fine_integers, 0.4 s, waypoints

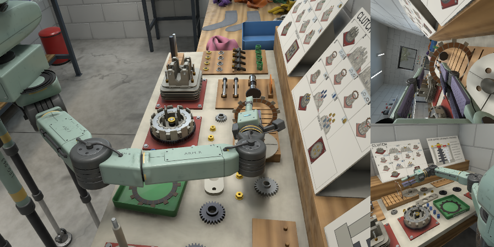R 857 55 144, 2 99 -15, 26 -15 -96, 37. Base. Camera 832 -716 691, -18 77 -61, 98 16 -9
85735,5487,14415,-17089,-2082,-2107,3675,0,0,0

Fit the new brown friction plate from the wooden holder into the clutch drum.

85747,8932,14400,-17128,-2000,-2090,3675,7,3,1
